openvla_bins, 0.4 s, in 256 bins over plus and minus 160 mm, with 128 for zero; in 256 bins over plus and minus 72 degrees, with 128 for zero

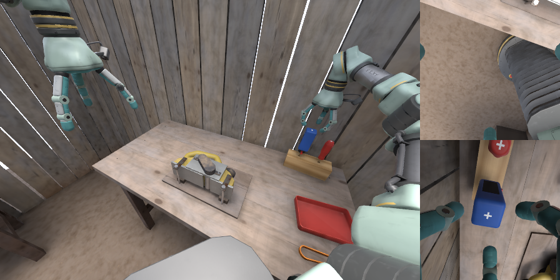R 456 -67 606, 0 81 59, -78 37 -51, 64, tips 0 -40 146, 34 20 146, -34 20 146. L -286 -80 359, 0 81 59, 93 -21 29, 142, tips 0 82 147, 71 -41 147, -71 -41 147. Base. Head -21 36. Camera 561, 0 -81 -59

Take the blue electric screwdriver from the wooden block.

128 145 143 129 130 131 115 128 128 128 128 128 128 128 128 128 128 128 128 128 128 128 255 128 128 128 128 128 128 128 128 128 128 128 128 128 128
